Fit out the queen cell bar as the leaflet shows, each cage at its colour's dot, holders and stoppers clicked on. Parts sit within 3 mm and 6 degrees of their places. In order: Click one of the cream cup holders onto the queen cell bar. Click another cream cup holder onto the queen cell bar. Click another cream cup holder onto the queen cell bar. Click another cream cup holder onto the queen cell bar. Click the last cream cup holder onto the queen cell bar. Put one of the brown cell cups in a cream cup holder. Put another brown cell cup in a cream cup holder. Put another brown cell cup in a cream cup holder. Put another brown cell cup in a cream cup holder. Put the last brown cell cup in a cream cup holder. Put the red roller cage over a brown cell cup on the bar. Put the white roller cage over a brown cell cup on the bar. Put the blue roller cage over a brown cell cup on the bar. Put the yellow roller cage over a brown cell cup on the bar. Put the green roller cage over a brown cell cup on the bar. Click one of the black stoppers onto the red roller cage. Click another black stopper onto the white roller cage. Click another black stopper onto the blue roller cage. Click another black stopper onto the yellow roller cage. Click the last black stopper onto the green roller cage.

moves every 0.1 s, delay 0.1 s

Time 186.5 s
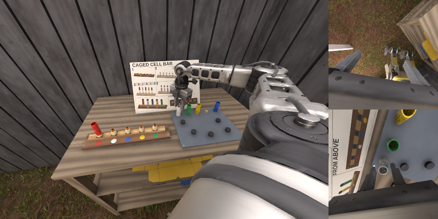C538 R522594374500600500567500426037e579533331 L389530225500600500572500569110e411484157 E456538

R500506500
hold
hold
R500500500500500500484
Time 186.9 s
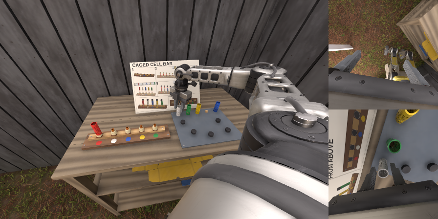C538 R522596374500600500567500426037e579533331 L389530225500600500572500569110e411484157 E456538

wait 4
R500500500500500500497
hold
hold
R498489499
R493479497
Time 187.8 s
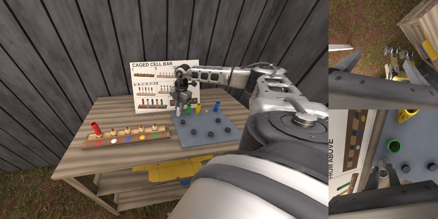C538 R522596374500600500567500426023e579533331 L389530225500600500572500569110e411484157 E456538

R480477491
R467481484
R459485480500502500500e478496513
R456487478500503500500
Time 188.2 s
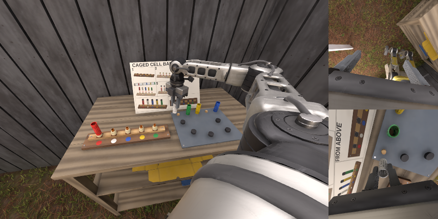C538 R514588370500600500567500425023e576533333 L389530225500600500572500569110e411484157 E456538

R454489477500504500500
R454491477500504500500
R453492477500504500500
R454493477500504500500
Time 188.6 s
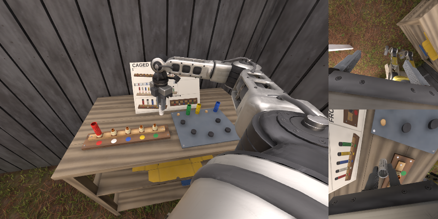C538 R495583361500600500563500422023e563532339 L389530225500600500572500569110e411484157 E456538

R454494477500504501500
R454495477500504501500
R453495477500504500500e456495504
R453496477500504500500
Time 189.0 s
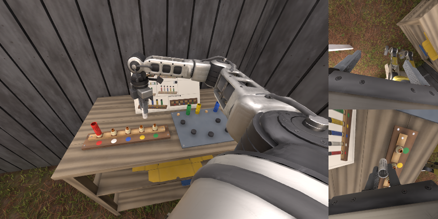C538 R475580351500600500558500418023e546532342 L389530225500600500572500569110e411484157 E456538

R453497477500504500500
R455499477500504501500
R458500479500504501500
R464502482500504500500
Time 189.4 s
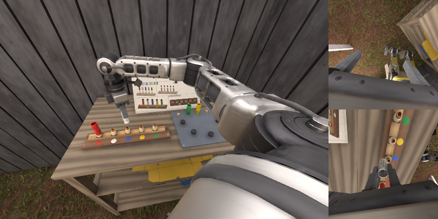C538 R454579341500600500552500415023e526530342 L389530225500600500572500569110e411484157 E456538

R473504487500504500500
R483505492500503501500
R492503496500502501500
hold
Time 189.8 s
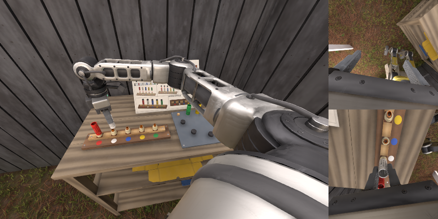C538 R442580335500600500548500412023e514531338 L389530225500600500572500569110e411484157 E456538

hold
hold
R500506501
R499511501
R499512500
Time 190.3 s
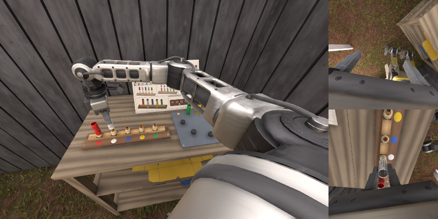C538 R441581335500600500547500412023e513531338 L389530225500600500572500569110e411484157 E456538

R500510500500499500500
R500508500500497500500
R500506500500494500500
R500505500500491500500
